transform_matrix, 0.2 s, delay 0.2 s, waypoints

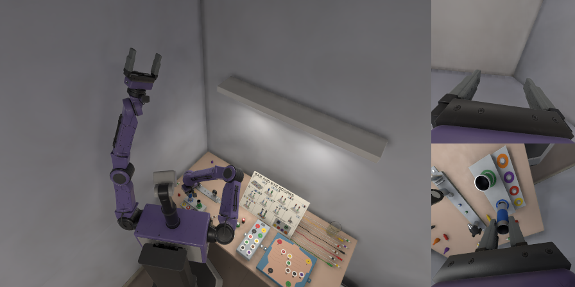R 423 42 128, 10 11 -99, -72 69 0, 25. L 340 89 1160, 36 -32 87, 69 -54 -48, 94. Base. Camera -432 -293 1577, 67 12 -73, 16 -99 -1
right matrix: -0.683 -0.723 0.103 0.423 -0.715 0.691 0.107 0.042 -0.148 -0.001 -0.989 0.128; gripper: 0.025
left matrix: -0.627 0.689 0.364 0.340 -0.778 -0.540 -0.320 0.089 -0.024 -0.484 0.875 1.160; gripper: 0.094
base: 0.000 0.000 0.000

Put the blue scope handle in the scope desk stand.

right matrix: -0.694 -0.713 0.101 0.423 -0.704 0.702 0.108 0.042 -0.148 0.004 -0.989 0.118; gripper: 0.000
left matrix: -0.627 0.688 0.364 0.340 -0.778 -0.540 -0.320 0.090 -0.024 -0.485 0.874 1.160
base: 0.000 0.000 0.001
